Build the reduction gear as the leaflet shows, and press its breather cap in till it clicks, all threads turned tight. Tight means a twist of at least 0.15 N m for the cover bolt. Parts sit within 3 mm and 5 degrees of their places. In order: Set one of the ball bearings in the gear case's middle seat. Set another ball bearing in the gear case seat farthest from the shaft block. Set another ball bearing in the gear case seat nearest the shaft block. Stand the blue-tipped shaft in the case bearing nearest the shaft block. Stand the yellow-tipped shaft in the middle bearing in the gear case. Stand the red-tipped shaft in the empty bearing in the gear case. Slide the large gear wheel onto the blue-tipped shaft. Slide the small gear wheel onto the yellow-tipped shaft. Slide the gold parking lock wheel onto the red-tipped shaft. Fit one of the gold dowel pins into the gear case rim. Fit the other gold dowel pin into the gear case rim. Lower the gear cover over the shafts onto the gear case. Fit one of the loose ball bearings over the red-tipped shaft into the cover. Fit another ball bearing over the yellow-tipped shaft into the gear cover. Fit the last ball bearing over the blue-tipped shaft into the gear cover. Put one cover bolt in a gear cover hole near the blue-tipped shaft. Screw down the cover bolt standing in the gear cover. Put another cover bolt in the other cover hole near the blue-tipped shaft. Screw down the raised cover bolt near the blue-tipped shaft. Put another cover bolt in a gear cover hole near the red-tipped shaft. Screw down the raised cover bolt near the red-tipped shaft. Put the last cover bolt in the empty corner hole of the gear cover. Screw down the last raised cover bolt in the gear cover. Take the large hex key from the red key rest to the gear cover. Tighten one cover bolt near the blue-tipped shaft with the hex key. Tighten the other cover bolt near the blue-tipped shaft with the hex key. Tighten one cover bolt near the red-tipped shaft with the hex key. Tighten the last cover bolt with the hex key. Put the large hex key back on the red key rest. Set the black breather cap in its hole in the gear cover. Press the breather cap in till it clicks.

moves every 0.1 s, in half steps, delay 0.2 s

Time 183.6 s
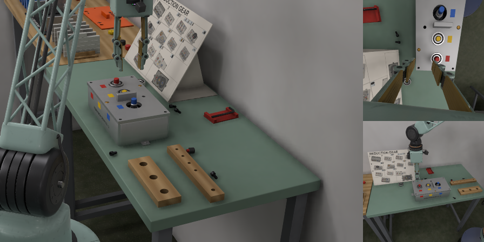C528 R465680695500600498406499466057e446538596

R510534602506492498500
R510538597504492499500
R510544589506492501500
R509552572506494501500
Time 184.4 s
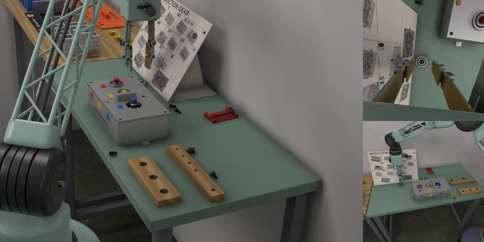C528 R468698733499600498410498456057e450569628

R500516500
hold
hold
hold
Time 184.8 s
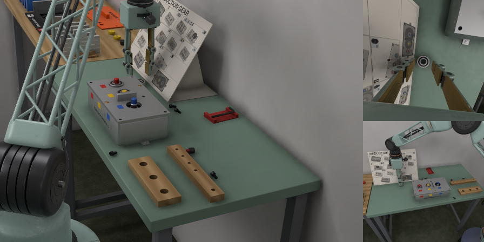C528 R468703734500600500410500456057e450569628

R502516499
R502530499
R500532500
R500520500
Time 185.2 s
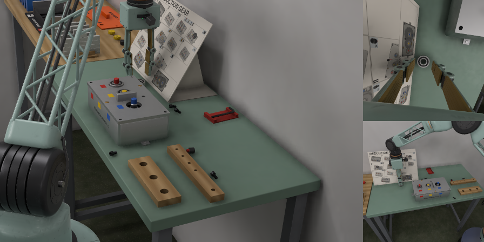C528 R468704734500600500410500456057e450569629

R500512500
R500508500
R500504500
hold
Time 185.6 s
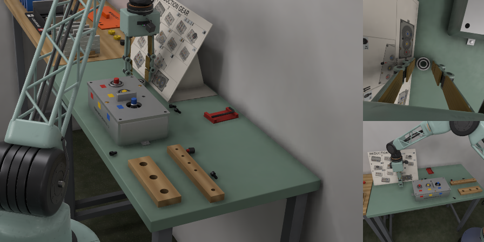C528 R469709734500600500410500456057e450571630

hold
R500500500498500501460
R500500500498500501460
R501502502500500500460
R500500500500500500460
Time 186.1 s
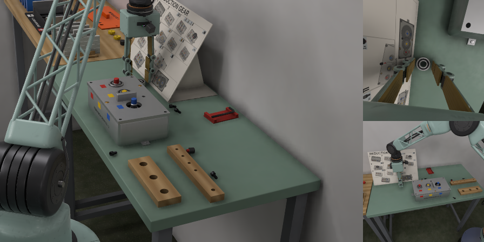C528 R469710734500600500410500456054e450572630

R500500500500500500490
R500500500500500500490
R500488500500500500490
R500466500
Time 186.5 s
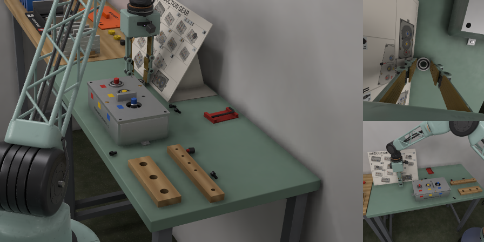C528 R469710734500600500410500456046e450572630

R499438496
R500418487
R501414469
R503422446
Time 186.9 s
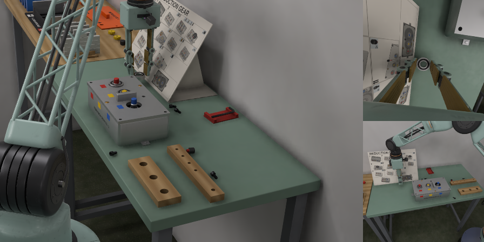C528 R468700733500600500410500456046e450569628

R501442425
R502462409
R502478403
R503484401
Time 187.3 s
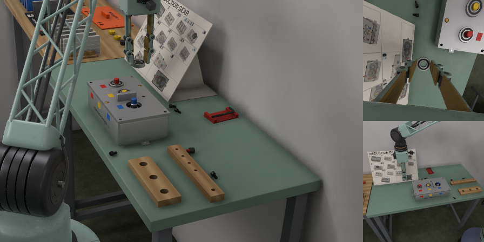C528 R469686720500600502410501456046e449554615

R501486399
R501486399
R503486401
R504486399496500501500
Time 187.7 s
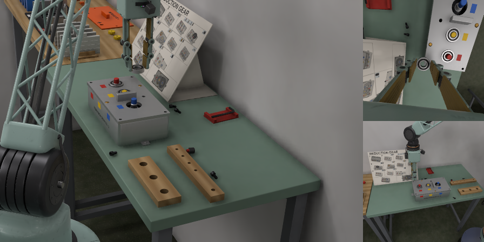C528 R470682695500600502410501456046e448537595

R503486401
R503486401
R503486401
R503486401
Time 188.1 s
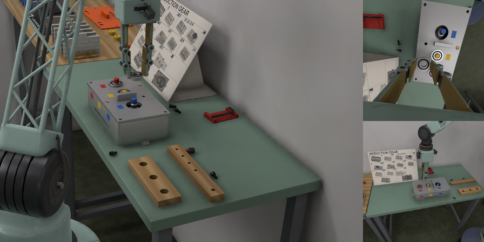C528 R470679674500600502410501456046e447527578

R501492412
R501498425
R502508445
R503514465
